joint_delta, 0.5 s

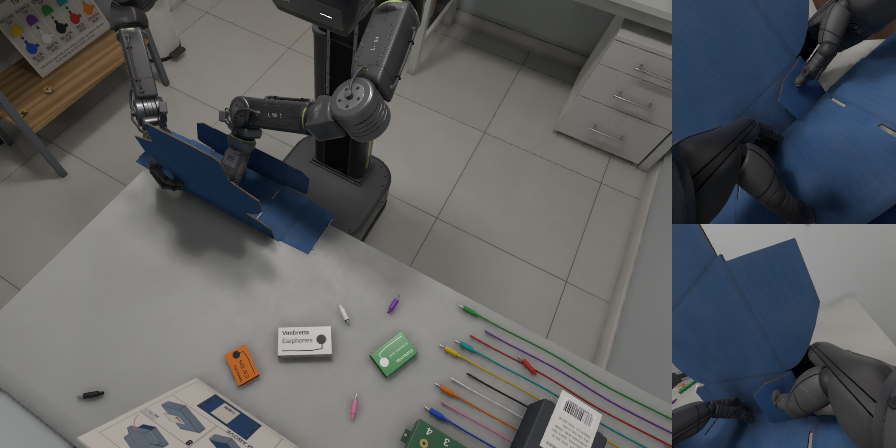R joints 61 45 -103 83 56 19 90, 549 -84 856, -1 94 -34, 100 1 1, 9, tips 13 33 102, 17 53 104, 3 55 104, -11 54 103, -23 56 92. L joints 76 17 -114 100 29 -73 106, 485 0 813, 3 1 -100, -100 -1 -3, 81, tips 13 10 102, 17 -89 104, 3 -91 105, -11 -90 102, -24 -87 86. Torso joints 737. Base. Camera 919 529 1740, -44 -23 -86, -51 86 3

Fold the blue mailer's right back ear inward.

R501481498481500500506499t500501500i500499500m500499500r500498500l500497500 L490497497477511522489500t503496501i500499500m501500502r500501500l500499500 T499 B500500500
